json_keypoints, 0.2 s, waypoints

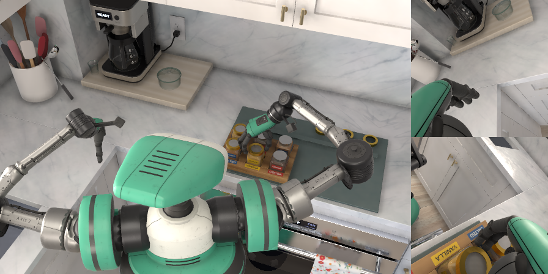R 440 -286 94, 0 0 -100, 0 100 0, 60, tips 16 9 124, 24 84 125, 6 85 125, -10 40 66, -21 38 59. L 392 227 222, 0 0 -100, -100 0 0, 96, tips 15 12 123, 21 -106 124, 4 -106 125, -13 -107 122, -28 -104 102. Base. Camera -659 -8 1258, 71 -7 -70, -11 -99 -2
{"right": {"points": [440.2, -286.7, 213.6, 440.4, -326.5, 93.5, 440.4, -246.3, 93.7], "thumb": [15.6, 9.4, 124.2], "index": [23.7, 84.4, 125.1], "middle": [6.3, 84.8, 125.2], "ring": [-10.0, 39.9, 66.2], "little": [-21.5, 38.4, 59.1]}, "left": {"points": [391.7, 227.4, 341.8, 333.7, 227.4, 221.8, 449.7, 227.5, 221.8], "thumb": [15.1, 12.0, 123.1], "index": [21.1, -105.7, 124.2], "middle": [4.0, -106.2, 125.3], "ring": [-12.5, -106.9, 121.6], "little": [-28.1, -104.4, 102.2]}, "base": [0.0, 0.0, 0.000]}

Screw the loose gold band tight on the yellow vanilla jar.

{"right": {"points": [440.6, -286.7, 214.3, 459.4, -321.9, 94.2, 421.7, -250.8, 94.4], "thumb": [15.6, 9.9, 124.2], "index": [23.7, 84.6, 125.1], "middle": [6.3, 84.9, 125.3], "ring": [-10.1, 39.8, 66.2], "little": [-20.8, 38.6, 58.7]}, "left": {"points": [391.9, 227.8, 341.6, 333.8, 227.6, 221.6, 449.8, 227.7, 221.5]}}
